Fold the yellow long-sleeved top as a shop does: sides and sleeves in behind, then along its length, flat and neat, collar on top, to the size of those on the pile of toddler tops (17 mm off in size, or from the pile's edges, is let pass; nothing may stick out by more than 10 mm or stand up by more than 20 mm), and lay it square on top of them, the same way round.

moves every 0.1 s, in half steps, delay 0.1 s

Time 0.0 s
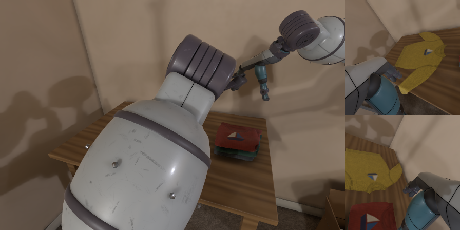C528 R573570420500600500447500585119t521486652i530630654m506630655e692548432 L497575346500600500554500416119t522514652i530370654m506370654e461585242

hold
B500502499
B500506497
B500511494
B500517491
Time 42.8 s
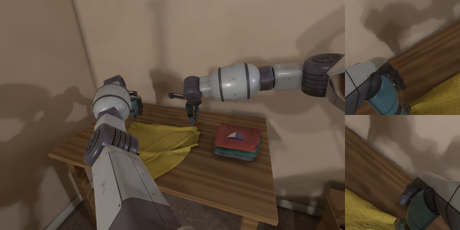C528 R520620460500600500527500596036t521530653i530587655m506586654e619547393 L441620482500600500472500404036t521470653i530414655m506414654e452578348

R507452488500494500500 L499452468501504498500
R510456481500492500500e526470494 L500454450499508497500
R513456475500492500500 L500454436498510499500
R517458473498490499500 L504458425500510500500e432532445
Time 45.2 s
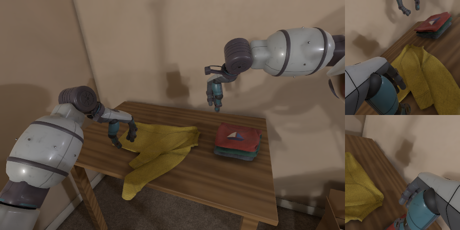C528 R541585426500600500485500599036t521530653i530587655m506586654e660531379 L446609397499600501435500424036t521470653i530414655m506414654e404606281

R506498494500498500500 L500508482
L499502493498502499500
L501502498
hold
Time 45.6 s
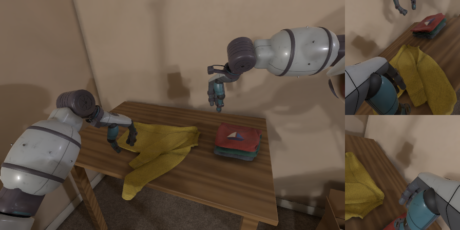C528 R542585425500600500484500599036t521530653i530587655m506586654e661531379 L446610394500600500434500425036t521470653i530414655m506414654e403606279

hold
R501500498 L505504503
L511512506
L518522509501502498500
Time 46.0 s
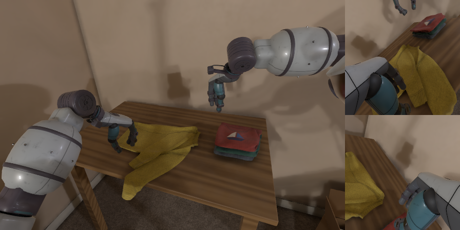C528 R542585425500600500484500599036t521530653i530587655m506586654e661531379 L447612395500600500434500425036t521470653i530414655m506414654e404607280

L523530512e507510504
L526538511500502500500
L522540510
L519542508
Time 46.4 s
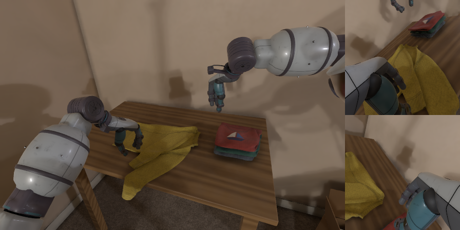C528 R542585425500600500484500599036t521530653i530587655m506586654e661531379 L452619397500600500433500426036t521470653i530414655m506414654e406610280

L512540507
L510542503
L507542504
L504532502
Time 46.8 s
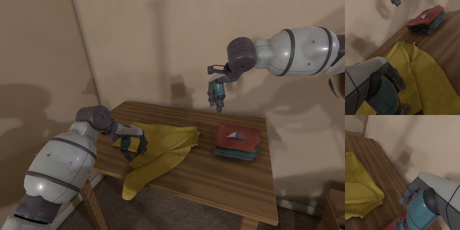C528 R542585425500600500484500599036t521530653i530587655m506586654e661531379 L454628398500600500433500426036t521470653i530414655m506414654e408613279

L502520501
L500510500
hold
hold
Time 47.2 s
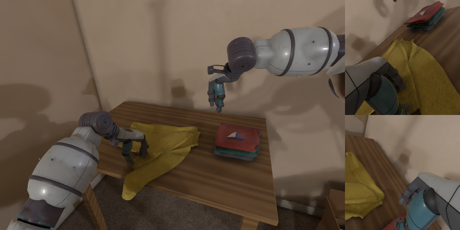C528 R542585425500600500484500599036t521530653i530587655m506586654e661531379 L454631398500600500433500426036t521470653i530414655m506414654e408615279

hold
L500500500
L500502500
L500506500
L500506500
L500506500
L500506500
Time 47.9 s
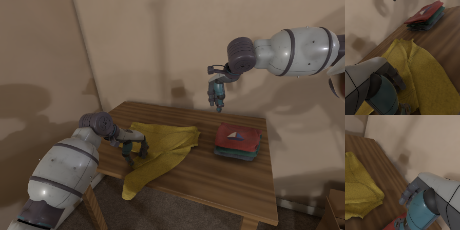C528 R542585425500600500484500599036t521530653i530587655m506586654e661531379 L454632398500600500433500426036t521470653i530414655m506414654e408615278

L500506500
L500506500
L500506500
L500506500
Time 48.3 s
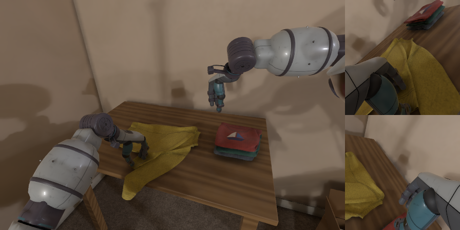C528 R542585425500600500484500599036t521530653i530587655m506586654e661531379 L455633398500600500433500426036t521470653i530414655m506414654e408615278

L500506500
L500506500
L500506500
hold
Lt500500501
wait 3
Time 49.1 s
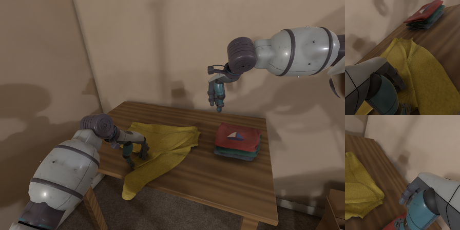C528 R542585425500600500484500599036t521530653i530587655m506586654e661531379 L455634398500600500433500426036t521470654i530414655m506414654e408616278

hold
Lt500495500i500504500m500503501
L502506501t500494500i500506500m500505501
L503506504t500493500i500506500m500505500
L504506505t500493500i500506500m500506500
L504506505t500494500i500506500m500506500
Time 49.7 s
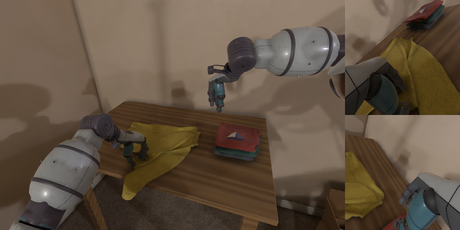C528 R542585425500600500484500599036t521530653i530587655m506586654e661531379 L455633399500600500433500426026t521465654i530419655m506418655e409616279

L504506505t501493500i500506500m500506500
L504506505t501493499i500507499m500506499
L503506504t501493499i500507499m500506499
L503506504t500493500i500506500m500506500
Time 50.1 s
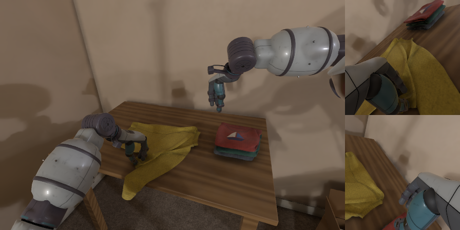C528 R542585425500600500484500599036t521530653i530587655m506586654e661531379 L456633399500600500433500426012t521458654i530427655m506426655e409616280

L503506506t500495500i500504500m500505500
L503506506t500495500i500505500m500505500
L504506505t500494500i500506500m500505500
L504506505t500493499m500505500
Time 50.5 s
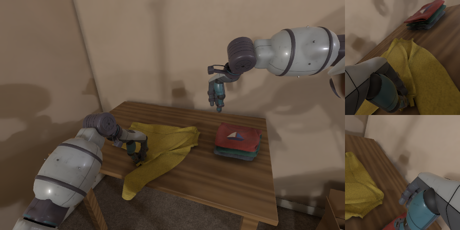C528 R542585425500600500484500599036t521530653i530587655m506586654e661531379 L456633400500600500433500426000t521453654i530433655m506432655e410616281

L504506505t501497499i500506499m500505500
L503506504t501495499i500503499m500501500
L503506504t502485496i500509497m500503498
L503506504t503475491i499514494m501506496
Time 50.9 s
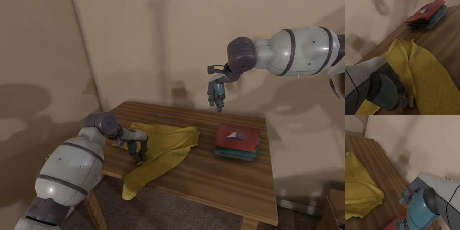C528 R542585425500600500484500599036t521530653i530587655m506586654e661531379 L457633401500600500433500425000t521452654i530435655m506436655e410616282

Lt504469488i499519492m501508496
Lm501508496
hold
Li495513494
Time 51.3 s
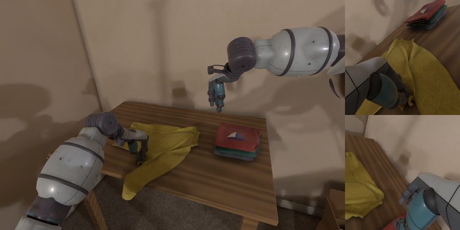C528 R542585425500600500484500599036t521530653i530587655m506586654e661531379 L457634401500600500433500425000t521447653i534441654m506435655e410616282

hold
hold
Li497516493
hold
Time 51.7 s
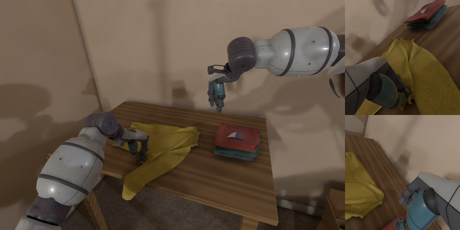C528 R542585425500600500484500599036t521530653i530587655m506586654e661531379 L457634401500600500433500425000t520446653i532439654m506435655e410616282

Lm501510495
Li493511495
hold
L499500502i494512494
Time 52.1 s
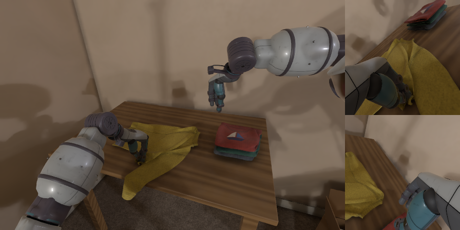C528 R542585425500600500484500599036t521530653i530587655m506586654e661531379 L457634401500600500433500425000t520445653i533440654m506435655e410616282

L501496503500498500500i497515493
L502490505i497516493
L502480508500496500500i495514494
L501470512500492500500
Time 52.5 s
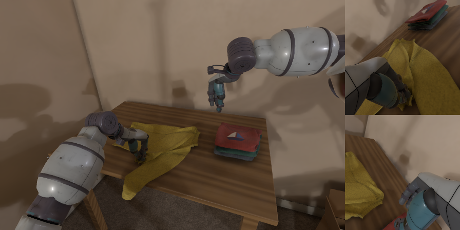C528 R542585425500600500484500599036t521530653i530587655m506586654e661531379 L457632402500600500434500425000t520445653i533441654m505434655e410616283

L500464516500488500500i497516493
L500460521500484500500t510476490
L503462524500482500500
L502466526500480500500
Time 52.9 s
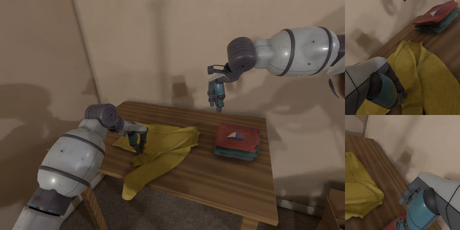C528 R542585425500600500484500599036t521530653i530587655m506586654e661531379 L458624406500600500442500418000t514445652i526439654m505434656e411613288

L502468526500480500500
L501470528502478501500t508503501i504496501m500502499
L500472530502476501500
L499476531500476500500
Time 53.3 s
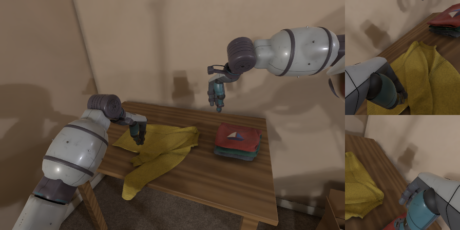C528 R542585425500600500484500599036t521530653i530587655m506586654e661531379 L458617412500600500456500410000t515446652i528438654m505434656e412611293

L499478531500476500500t505498499i501500499m501503498
L501482532499476502500
L499484531502476501500t502498500i500501500
L499488531502476501500t502498500i500501500m500502499
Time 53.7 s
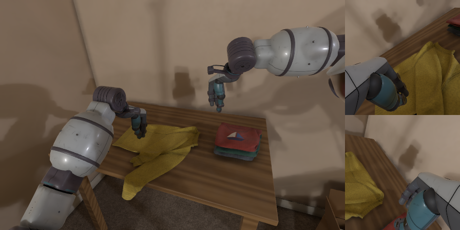C528 R542585425500600500484500599036t521530653i530587655m506586654e661531379 L458613419500600499473500404000t519448652i531436654m506435655e415609300

L498490533502478501500
L497490535500478500500t502499499
L497492535500476500500
L499492536501476503500t502498499
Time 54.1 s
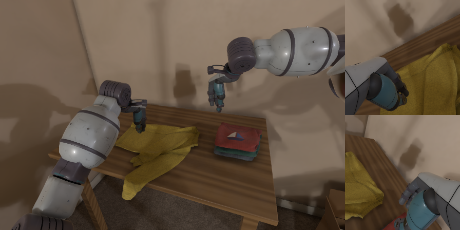C528 R542585425500600500484500599036t521530653i530587655m506586654e661531379 L457611426501600499490500401000t519448652i531436655m506435655e419608306

L497492535501478503500
L497494535502478501500
L496496534502478501500
L496498532500478500500
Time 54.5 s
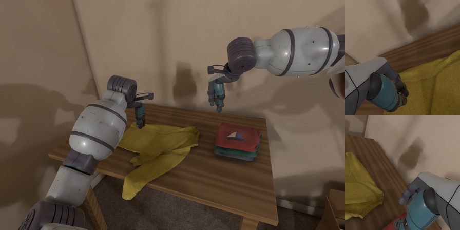C528 R542585425500600500484500599036t521530653i530587655m506586654e661531379 L456609434500600500507500400000t519449652i531436655m506435655e423607313

L496500532500476500500
L496502532502476501500
L499506531501478503500
L497512530499478502500
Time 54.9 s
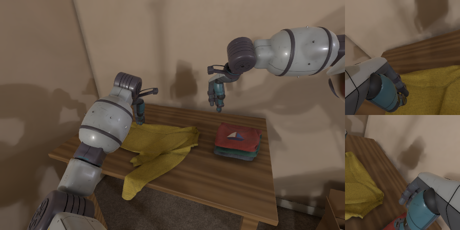C528 R542585425500600500484500599036t521530653i530587655m506586654e661531379 L456609440501600500522500403000t519449652i531436655m506435655e426606317

L497514530500478500500
L496514529502478501500
L498516529502476501500e518494521
L497518528501476503500
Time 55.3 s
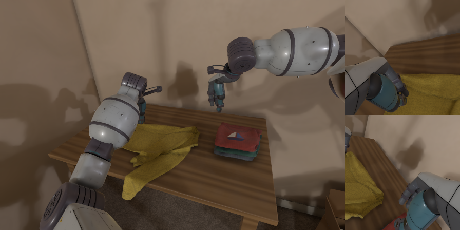C528 R542585425500600500484500599036t521530653i530587655m506586654e661531379 L455612447501600500540500408000t519449652i531436655m506435655e432605324

L497518528501478503500
L497520528500478500500
L496520529500476500500
L496520529502478501500
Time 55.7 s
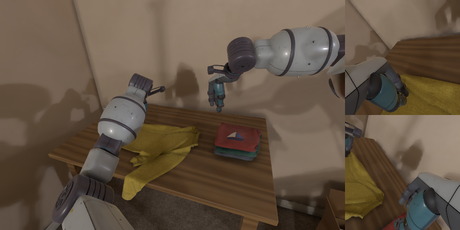C528 R542585425500600500484500599036t521530653i530587655m506586654e661531379 L454616453501600500556499417000t519449652i531436655m506435655e438604329

L497522528501478503500
L495526527499478502500
L495530527500476500500
L495532527502478501500
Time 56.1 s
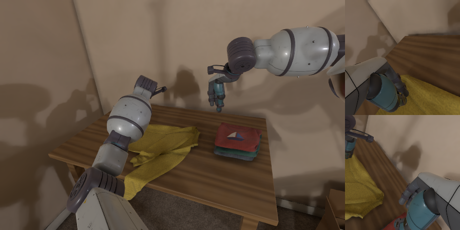C528 R542585425500600500484500599036t521530653i530587655m506586654e661531379 L453621460500600499569499428000t519449652i531436655m506435655e444604335

L495530527501480503500
L494524524501482503500
L496518520502486501500
L496514516500490500500
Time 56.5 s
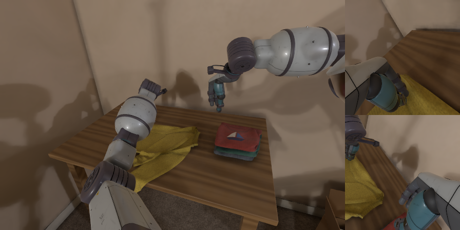C528 R542585425500600500484500599036t521530653i530587655m506586654e661531379 L452627465500600500579500439000t519449652i531436655m506435655e450603339

L498512512500492500500
L500508509
hold
Lt502495499i500502499m500503499
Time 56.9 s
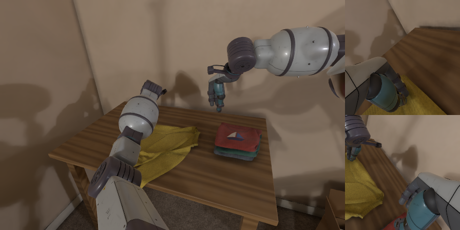C528 R542585425500600500484500599036t521530653i530587655m506586654e661531379 L451629467500600500582500442000t519449652i531436655m506435655e453602341

Lt503487497i499509497m500505498
Lt504478493i499515495m501508497
L499498497t504482494i499512496m501505497
L498490495500504500500t504501499i499496500m500494499
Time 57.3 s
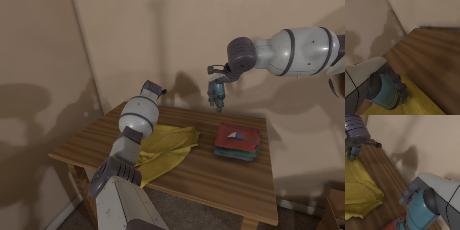C528 R542585425500600500484500599036t521530653i530587655m506586654e661531379 L451629467500600500582500442000t519446653i532438655m506436655e452602340

L499480488500508500500t503519501i498475501m500479502
L500470482500512500500t503528501i501470500m500467502
R500500500 L502464474500516500500t502526502i499478500m500476500e466498479
L502458467500520500500t500520500i499486499m500487498
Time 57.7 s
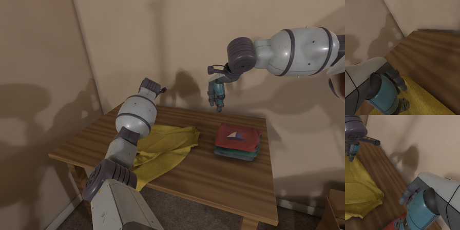C528 R542585425500600500484500599036t521530653i530587655m506586654e661531379 L451623464500600500576500435041t522470654i531411655m506407656e447602337

L500462462500526500500
L500470457500530500500
L502478454498532499500i500498500
L503482452498532499500
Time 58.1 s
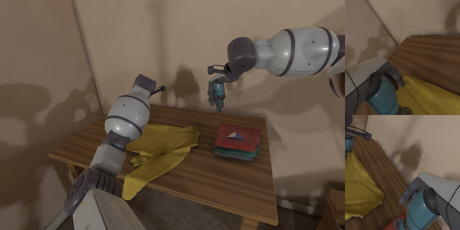C528 R542585425500600500484500599036t521530653i530587655m506586654e661531379 L452617454499600501561501421056t522480653i530404655m506404654e438604329

L502482454499532497500
L502484454499532497500
L502488454498532499500e459504458
L503488452498532499500e459502458
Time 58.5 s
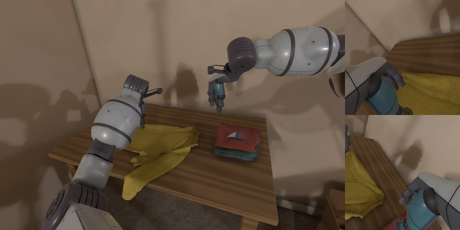C528 R542585425500600500484500599036t521530653i530587655m506586654e661531379 L452613444499600501540501409056t522480653i530404655m506404654e429607320

L503492452499532497500e464504458
L502494454499532497500
L501494455498532499500
L501496455498532499500
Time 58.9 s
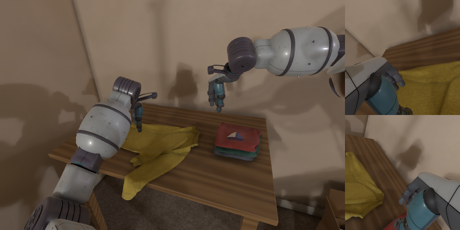C528 R542585425500600500484500599036t521530653i530587655m506586654e661531379 L453612434499600501518501402056t522480653i530404655m506404654e422608311

L499500454498532499500
L499502454499532497500
L499502454499534497500
L499502454498534499500
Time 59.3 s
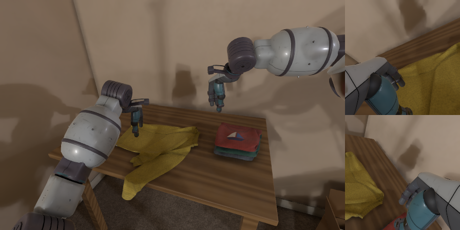C528 R542585425500600500484500599036t521530653i530587655m506586654e661531379 L453612424499600501493501400056t522480653i530404655m506404654e416609302

L499504454498532499500
L500506457498532499500
L498508456498532499500
L498508456499532497500
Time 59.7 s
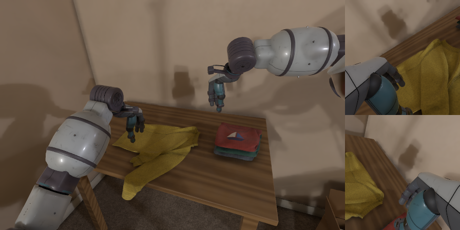C528 R542585425500600500484500599036t521530653i530587655m506586654e661531379 L453613415499600500470500405056t522480653i530404655m506404654e412609294

L498508456499532497500
L498512456498532499500
L498512458498530499500
L497512462498528499500
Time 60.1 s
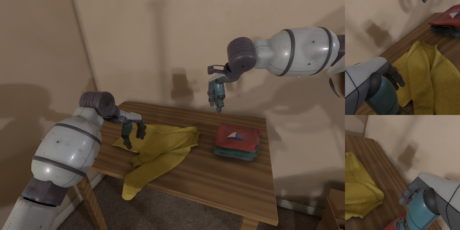C528 R542585425500600500484500599036t521530653i530587655m506586654e661531379 L453615405500600501448501414056t522480653i530404655m506404654e408610287

L497514467498526499500
L499512472498520499500
L500508479498516499500e491496486
L499506488500510500500
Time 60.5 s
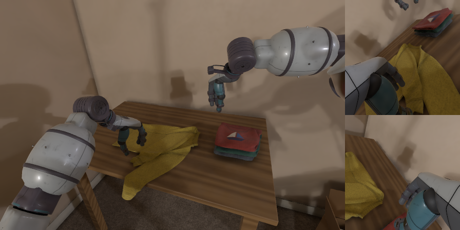C528 R542585425500600500484500599036t521530653i530587655m506586654e661531379 L453618399500600501435500424056t522480653i530404655m506404654e407610282

L499504493500506500500
hold
hold
hold
L502502508498502499500
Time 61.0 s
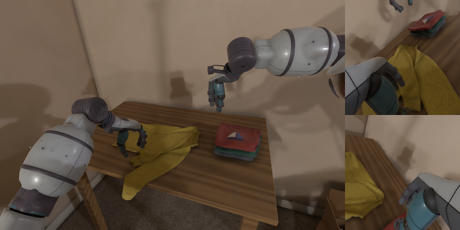C528 R542585425500600500484500599036t521530653i530587655m506586654e661531379 L453618398500600501433500426056t522480653i530404655m506404654e406609282

L508508515498506499500
L512516524500510500500
L514524528500512500500
L512528524500510500500
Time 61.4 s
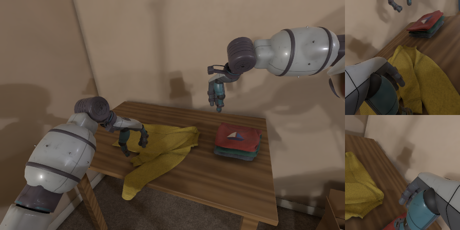C528 R542585425500600500484500599036t521530653i530587655m506586654e661531379 L455620402500600500429500429056t522480653i530404655m506404654e409611287

L507530517500508500500
L504532509
L501534503
L501528498
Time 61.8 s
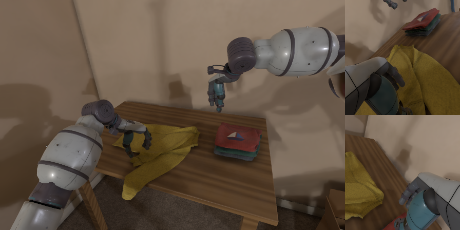C528 R542585425500600500484500599036t521530653i530587655m506586654e661531379 L456627405501600500426500433056t522480653i530404655m506404654e411613288

L501520498
L500510500
hold
hold
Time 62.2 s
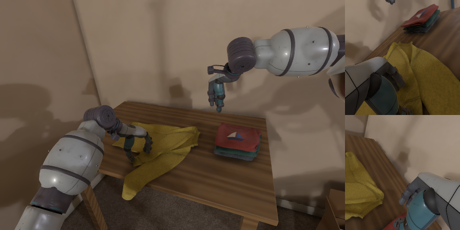C528 R542585425500600500484500599036t521530653i530587655m506586654e661531379 L456631405500600500426500433056t522480653i530404655m506404654e412615287

hold
L500504500
L500506500
L500508500
L500508500
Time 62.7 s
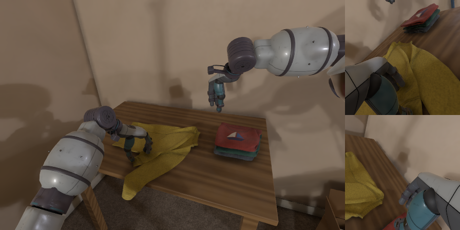C528 R542585425500600500484500599036t521530653i530587655m506586654e661531379 L456632405500600500426500433056t522480653i530404655m506404654e412615287

L500510500
L500510500
L500510500
L500510500
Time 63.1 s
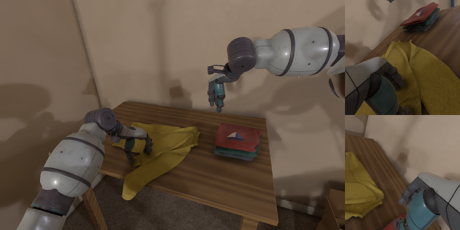C528 R542585425500600500484500599036t521530653i530587655m506586654e661531379 L456633405501600500426500433056t522480653i530404655m506404654e412616287

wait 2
L498510499
Lm500499501
hold
Lt499500500m500499501
